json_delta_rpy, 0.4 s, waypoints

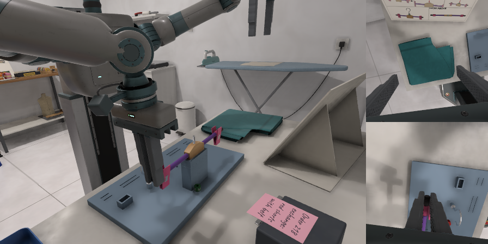R 605 -243 123, 0 8 -100, -100 -5 0, 13. L 560 368 396, 0 0 -100, 0 -100 0, 128. Camera 918 -494 396, -62 70 -36, 76 65 -5

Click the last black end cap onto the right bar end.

{"right": {"position": {"x": -0.9, "y": 8.7, "z": -0.1}, "rotation": {"roll": 0.2, "pitch": 0.0, "yaw": 0.1}, "grip": 0.00}, "left": {"position": {"x": 0.3, "y": -1.4, "z": 0.2}, "rotation": {"roll": 0.0, "pitch": -0.1, "yaw": 0.0}}}
